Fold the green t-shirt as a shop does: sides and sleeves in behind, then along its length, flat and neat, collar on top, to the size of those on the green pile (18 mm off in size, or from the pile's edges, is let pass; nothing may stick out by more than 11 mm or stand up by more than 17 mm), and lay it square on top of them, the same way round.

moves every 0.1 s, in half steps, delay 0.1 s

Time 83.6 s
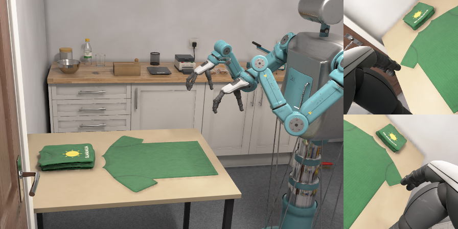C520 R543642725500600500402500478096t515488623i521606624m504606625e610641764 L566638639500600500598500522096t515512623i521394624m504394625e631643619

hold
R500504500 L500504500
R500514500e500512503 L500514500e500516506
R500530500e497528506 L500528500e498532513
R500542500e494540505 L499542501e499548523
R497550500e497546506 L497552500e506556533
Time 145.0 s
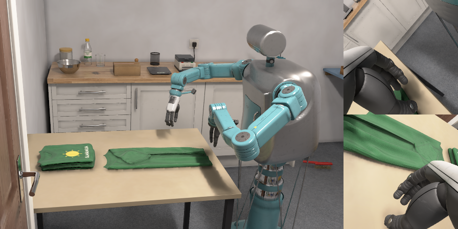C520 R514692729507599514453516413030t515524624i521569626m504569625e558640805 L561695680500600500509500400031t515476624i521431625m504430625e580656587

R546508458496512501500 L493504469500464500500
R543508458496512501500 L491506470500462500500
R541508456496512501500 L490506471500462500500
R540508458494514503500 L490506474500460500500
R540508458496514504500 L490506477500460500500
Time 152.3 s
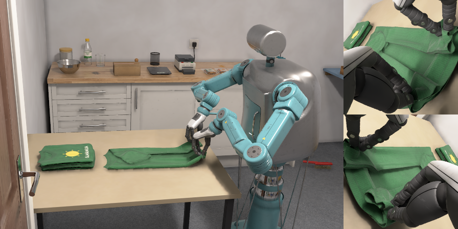C520 R536698693500600500420500440001t515536625i520550626m504552625e549660780 L542698662500600500597500474000t515464624i520450625m504452625e588666587

R463456496e478466493 L463456493
R459454494 L459454491
R455452495 L455452493
R454452494 L452452492
R451454494 L451454491
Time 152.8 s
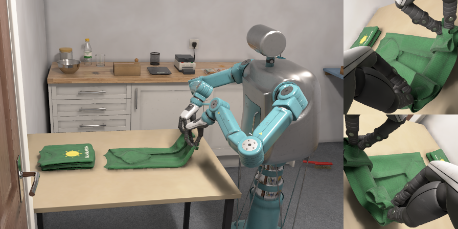C520 R526686692500600500420500440001t515536625i520550626m504552625e544652778 L532686660500600500597500474000t515464624i520450625m504452625e580659588

R449456492 L449456492
R451458491 L449458492
R451462491 L448460491
R452464492 L451464491
R452468492 L451468491e478470509
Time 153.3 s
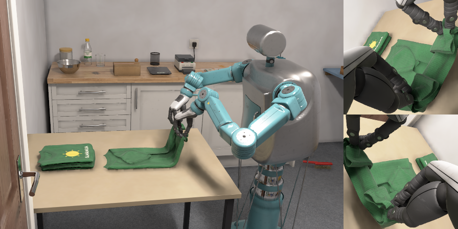C520 R513675690500600500420500440001t515536625i520550626m504552625e540646774 L518675658500600500597500474000t515464624i520450625m504452625e574653591

R455472493 L455472493
R459476494 L461478493
R475486496 L475486496
hold
hold
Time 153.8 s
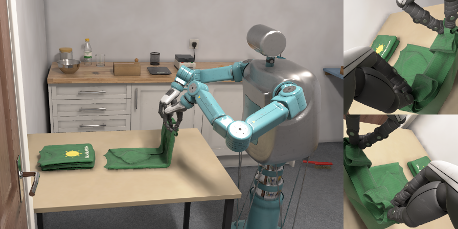C520 R504669688500600500420500440001t515536625i520550626m504552625e538642771 L509669656500600500597500474000t515464624i520450625m504452625e570648593

hold
hold
R500500500
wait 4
B503500500
B514499500
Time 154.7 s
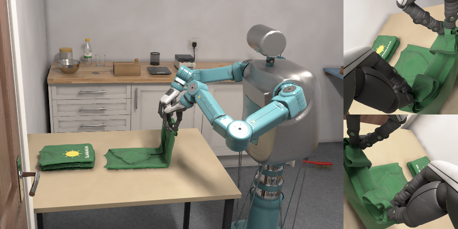C520 R503669688500600500420500440001t515536625i520550626m504552625e537642772 L509669656500600500597500474000t515464624i520450625m504452625e570648593

B530498500
B542498500
B544498500
B536498500
B520499500
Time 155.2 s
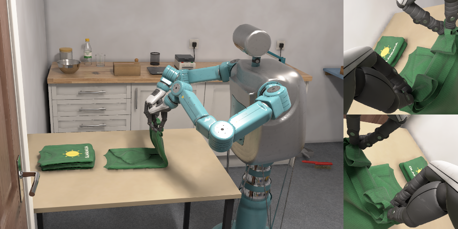C520 R483669686500600500420500440001t515536625i520550626m504552625e518642769 L489669654500600500597500474000t515464624i520450625m504452625e551648591

hold
hold
hold
hold
hold
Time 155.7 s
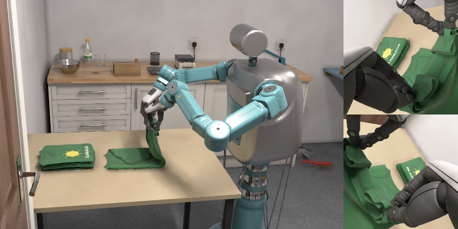C520 R483669686500600500420500440001t515536625i520550626m504552625e517642769 L488669654500600500597500474000t515464624i520450625m504452625e550648591

hold
hold
hold
hold
hold
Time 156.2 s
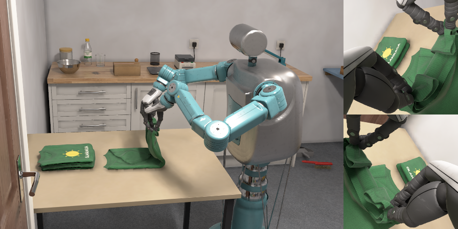C520 R483669686500600500420500440001t515536625i520550626m504552625e517642769 L488669654500600500597500474000t515464624i520450625m504452625e549648591

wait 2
R488506492 L485506492
R474512486 L469512485
R461518487 L458520484
R456524491 L455524490
R455528493 L454528494
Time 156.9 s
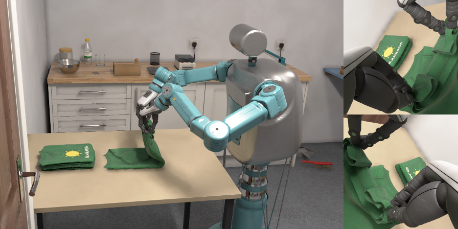C520 R476672683500600500420500440001t515536625i520550626m504552625e516643765 L481672651500600500597500474000t515464624i520450625m504452625e549649592

R455532493 L452532492
R454534491 L452534492
R452536492 L452536490
R452538492 L452538492
R454540494 L455540493
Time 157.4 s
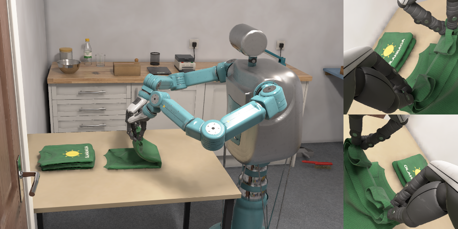C520 R464681682500600500420500440001t515536625i520550626m504552625e516646760 L468681649500600500597500474000t515464624i520450625m504452625e546650598

R459542494 L456540494
R461542496 L459540494
R463540496 L462540494
R466538496 L466540496
R472538496 L472538496
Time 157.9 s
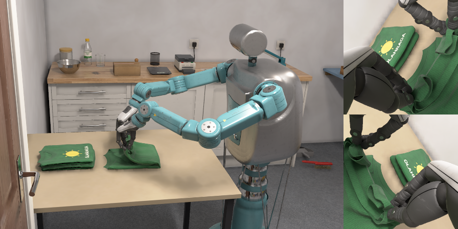C520 R453692680501600500420500440001t515536625i520550626m504552625e516648753 L458692648500600500597500474000t515464624i520450625m504452625e543652605

R475536496 L475536496
R479534498 L479534498
R482532498 L482532498
R487530498 L486530499
R492526500 L492526500
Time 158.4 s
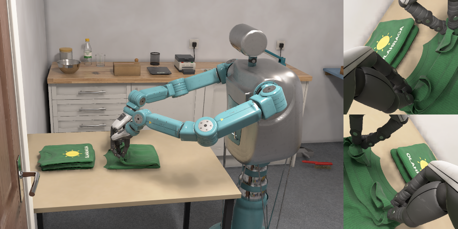C520 R448701680500600500420500440001t515536625i520550626m504552625e517651747 L452701647500600500597500474000t515464624i520450625m504452625e542653611

R493524501 L494524500
R496520501 L494520500
R497512500 L496512501
hold
hold
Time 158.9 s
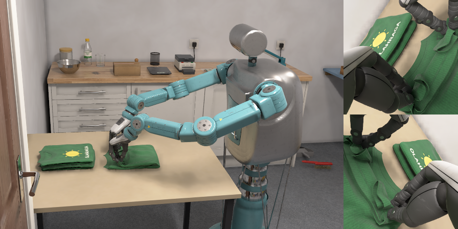C520 R447705680500600500420500440001t515536625i520550626m504552625e517652746 L451705647500600500597500474000t515464624i520450625m504452624e541653613

hold
hold
R500500500
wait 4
R500502497498500504500t501515495i500492497m500497498 L500502503500500506500t502488496i500508497m500501499
R500502497494500508500t500505498i501503500m500505500 L498502504501500510500t501497498i501497500m500492500
R500502497493500510500t500493499i501515500m500513500 L498502504502500511500t500508500i501485501m500488500
R500500497493500510500t500489500i500515500m500516500e501506518 L496500504504500510500t500513500i500485499m500484500
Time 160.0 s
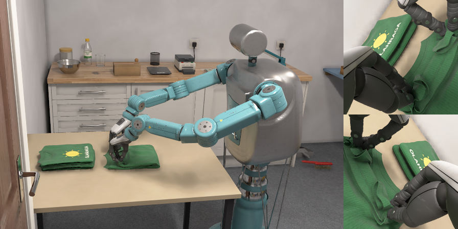C520 R447705679496600497420496440003t515536625i521551626m504555625e518654748 L451705648496600501596505474000t515463624i521449626m504447624e543655612

R497500497493500510500t500487500i500517499 L496502501504500510500t500513501i500484500m500486501
R496502498493500510500t500493500i500510499 L494502500504500513500t500507500
R496502498493500510500i500505500 L493500501504500513500t500502500
R493500498493500510500i500501500 L492500500502500511500i500499500
R490500498491500511500 L490500498504500513500m500499500e506504492
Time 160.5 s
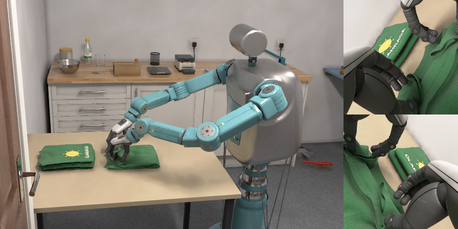C520 R446705678488599491421485441030t515524624i521570625m504569625e519656751 L449705649485599504595515474030t515476624i521431626m504431625e545658610

R487500498491500511500 L489502497504500516500e507506490
R485500498490500512500 L485500495504500516500e507508493
R482500498490500512500 L483500497504500516500
R480500499491500514500 L480500496504500516500
R479500498491500514500 L479500495504500516500
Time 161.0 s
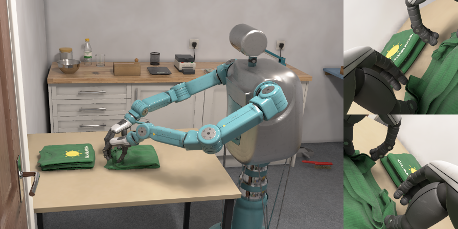C520 R442705678477596483423472443031t515524624i521570625m504569625e520658752 L445705648473596507593528475030t515476624i521431625m504431625e546660608

R476502495 L477500496504500510500
R473502495497500503500 L477502496
R472502493 L475502496
R475504496 L473504495
R480502496 L477502496
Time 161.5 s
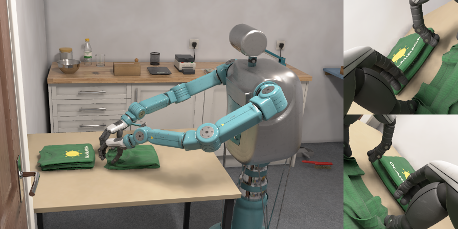C520 R435705676473594479425466444031t515524624i521570625m504569625e519656746 L439705647467594509591534476030t515476624i521431625m504431625e543658614

R485500498 L486500497
R492498500 L493498498
R497494500 L497494500
R500486500 L500486500
R500478503 L501480499
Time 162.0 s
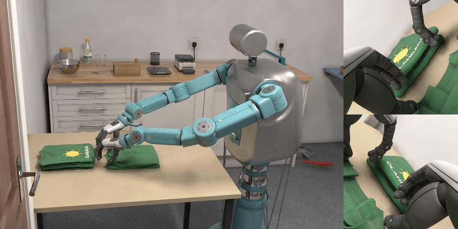C520 R432705676473594479425466444031t515524624i521570625m504569625e519655744 L436705646467594509591534476030t515476624i521431625m504431625e542656616

R501472501 L501472499
R501468501 L501468499
R501462501 L503462497
R503456503 L504456496
R504452504 L504452499
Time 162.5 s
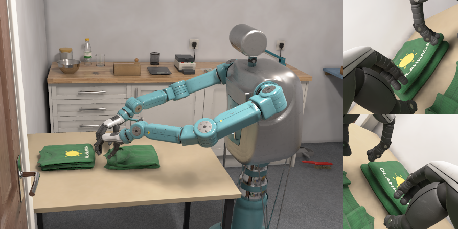C520 R433697677473594480425466444031t515524624i521570625m504569625e518652748 L437697646467594509591534476030t515476624i521431625m504431625e542654611

R503452506 L504452499
R501470501e494484511 L503470500
Re497490506 L501488499
R500500500
hold
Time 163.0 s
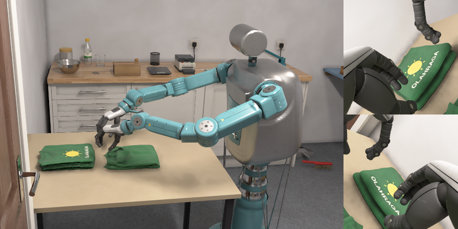C520 R433689677473594480425466444031t515524624i521570625m504569625e516650751 L437689646467594509591534476030t515476624i521431625m504431625e542652608

L500500500
R512502495499502501500t500495500i500505500m500506500 L513496491499502499500
R527502485498506504500 L536490477499504496500
R540502479497510506500t500495500m500505500 L555486465497504494500e531502433
R543502479497512506500i500502500 L562484461498506491500
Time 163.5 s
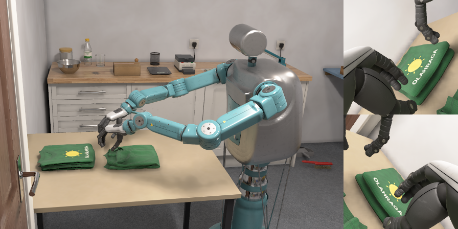C520 R438689675470593480423463447040t515519624i521574625m504575625e518653753 L444687641469595508591532474030t515476624i521431625m504431625e546653600

R542506480497512506500t500499500 L561484463498506491500
R539508480497512506500 L559486464498506491500
R536508480495512507500 L557486464498506491500
R535508482495512507500 L557484464498506491500
R532510484497512506500 L554486467498506491500
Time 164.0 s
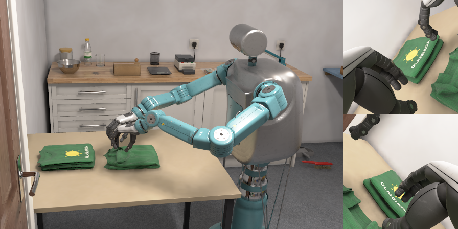C520 R447691670462591480420457457042t515518624i521575625m504575625e523662753 L459683632476597507591525468030t515476624i521431625m504431625e555652585

R529510484497510506500 L549486468498506491500
R526512484497510506500 L546488471498506491500
R523514487497512506500 L542490475498506491500
R520516487497510506500 L538492479498506491500
R519522488 L533494483498506491500
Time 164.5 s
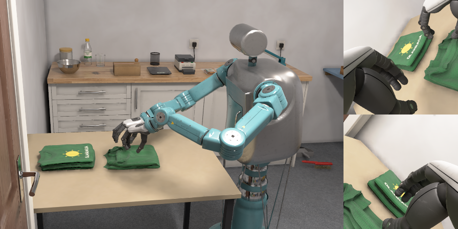C520 R454694666456588482419452466042t515518624i521575625m504575625e528669749 L471680624483598506591518463030t515476624i521431625m504431625e563649577

R517526489e507512493 L527494485499506493500
R515532489e506510495 L525496488
R513534491 L523498490
R510530493 L524500491
R504524496 L523498490499502499500
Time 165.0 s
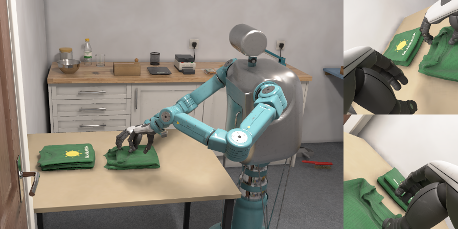C520 R457701664456588482419452467042t515518624i521575625m504575625e530673747 L478679621486599506591515460030t515476624i521431625m504431625e567648572

R499518496 L523498490
R493514495 L522498491
R490510495 L522498491501502499500
R487506498 L520498492
R485502498 L522498491
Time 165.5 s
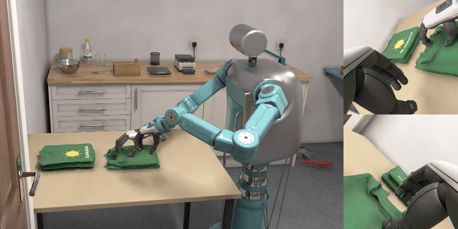C520 R456705663456588481419452467042t515518624i521575625m504575625e531673745 L484679619487599506590514459030t515476624i521431625m504431625e572647569

R483500497 L520498492499502499500
R482496495 L520498492
R479496495 L520498492
R477498496 L520498492
R477498496 L517500492500502500500
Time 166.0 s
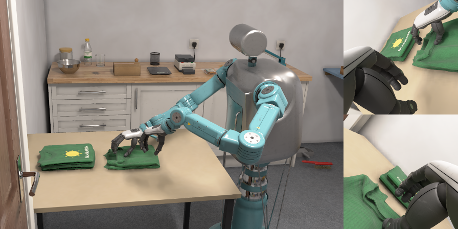C520 R451704662456588482419452467042t515518624i521575625m504575625e529671742 L489678617488599506590514458030t515476624i521431625m504431625e577646566

R480494496 L517500492
R479492495 L517498492
R479492495 L517498495
R477492496 L516498494500502497500
R480492496 L516498494
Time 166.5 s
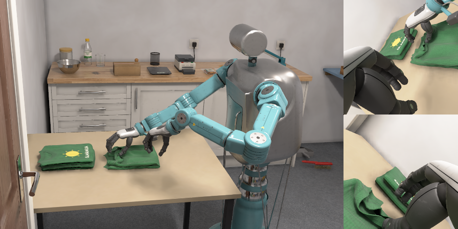C520 R445703661456588482419452467042t515518624i521575625m504575625e527668738 L493678615488599506589513457030t515476624i521431625m504431625e581645564

R480496496 L516498494e513486491
R477498496 L516500494
R477502496 L514500495500502500500
R479502495 L514500495
R480504496 L513498496
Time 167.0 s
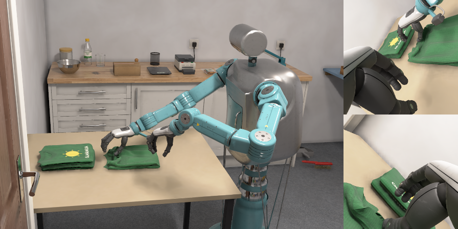C520 R439702660456588482419452467042t515518624i521575625m504575625e526664734 L497677613489599506589513455030t515476624i521431625m504431625e585643561

R482504495 L513498496499502499500
R483508497 L513500496
R483512497e495480477 L512500495
R486516497e497480476 L510500496
R487516498e498484477 L510500496500502500500
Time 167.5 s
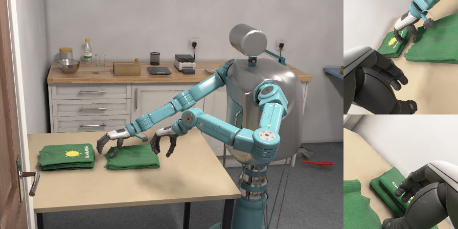C520 R435705659456588482419452467042t515518624i521575625m504575625e525660728 L500677612489599505588512455030t515476624i521431625m504431625e587641560

R493512498e499490484 L510500496
R497506500e497494494 L509498498
R500498500e496494504 L509498498
R503494503e494496511 L509500498500502497500
R504488504e492498518 L506500497
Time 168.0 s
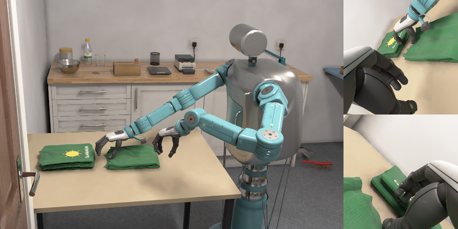C520 R434706659456588482419452467042t515518624i521575625m504575625e524658727 L503677611490599505588511453030t515476624i521431625m504431625e590640559

R507482505 L504500499
R511474506 L506500497
R515466510 L504498499500502500500
R519458512 L504498499
R521452514
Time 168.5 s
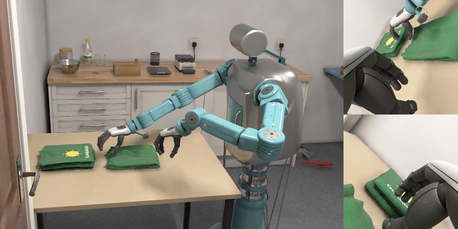C520 R437698661456588482419452467042t515518624i521575625m504575625e522659736 L504677611491599505587511452030t515476624i521431625m504431625e590640559

R524444514 L501500499499502499500
R526438517
R522450515e487484536
R511474509e492488518 L501500501
Re496494504
